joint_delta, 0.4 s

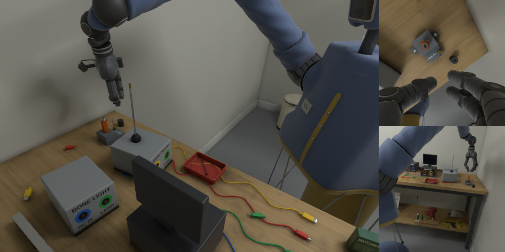R joints 136 3 -145 77 -70 54 -132, 866 -122 166, -7 -20 -98, 13 -97 19, 16, tips 0 -20 176, 15 19 178, -15 18 178. Torso joints 467. Base. Camera 715 666 552, -13 -83 -55, -99 13 3

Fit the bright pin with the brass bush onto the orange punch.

R454544553517504387440501t500501500i500499500m500499500 B500500500
